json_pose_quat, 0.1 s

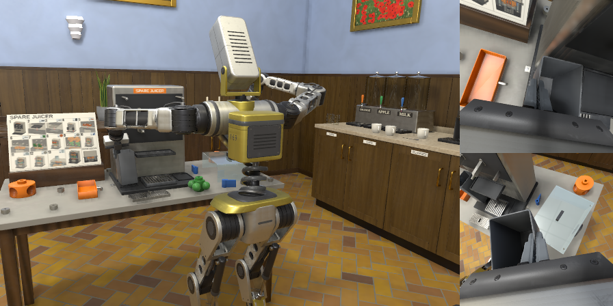R 520 -286 383, 47 32 -82, 57 -82 1, 3. L 675 330 171, 51 -8 -86, -3 -100 8, 3. Base. Camera -1090 673 565, 85 -48 -21, -48 -87 2
{"right": {"position": [0.520, -0.286, 0.383], "rotation": [0.087, -0.911, -0.284, -0.287], "gripper": 0.003}, "left": {"position": [0.675, 0.330, 0.171], "rotation": [0.040, 0.963, -0.004, 0.266], "gripper": 0.003}, "base": [0.000, 0.000, 0.000]}

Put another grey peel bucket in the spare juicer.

{"right": {"position": [0.519, -0.286, 0.384], "rotation": [0.087, -0.911, -0.284, -0.288], "gripper": 0.000}, "left": {"position": [0.676, 0.332, 0.169], "rotation": [0.040, 0.963, -0.004, 0.267], "gripper": 0.000}}
